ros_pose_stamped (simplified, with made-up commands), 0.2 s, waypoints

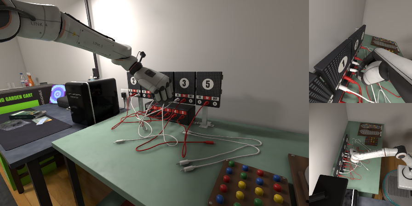R 806 -30 903, 42 0 -91, 0 -100 -1, 0, tips 29 63 174, 29 79 177, 9 62 104, -14 58 93, -30 56 83. Base. Camera 223 -402 1097, 77 58 -28, 59 -81 -6
pose: {position: {x: 0.8060, y: -0.0300, z: 0.9031}, orientation: {x: -0.977, y: 0.003, z: -0.214, w: 0.003}}
gripper: {position: 0.0000}
thumb: {thumb_x: 0.0292, thumb_y: 0.0632, thumb_z: 0.1742}
index: {index_x: 0.0292, index_y: 0.0787, index_z: 0.1774}
middle: {middle_x: 0.0089, middle_y: 0.0622, middle_z: 0.1045}
ring: {ring_x: -0.0141, ring_y: 0.0580, ring_z: 0.0930}
little: {little_x: -0.0303, little_y: 0.0558, little_z: 0.0834}
base: {forward: 0.0000, left: 0.0000, turn_left: 0.000}

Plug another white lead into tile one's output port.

pose: {position: {x: 0.8060, y: -0.0317, z: 0.9052}, orientation: {x: -0.976, y: 0.004, z: -0.216, w: 0.002}}
gripper: {position: 0.0004}
thumb: {thumb_x: 0.0322, thumb_y: 0.0879, thumb_z: 0.1623}
index: {index_x: 0.0279, index_y: 0.0587, index_z: 0.1688}
middle: {middle_x: 0.0089, middle_y: 0.0625, middle_z: 0.1041}
little: {little_x: -0.0306, little_y: 0.0560, little_z: 0.0831}
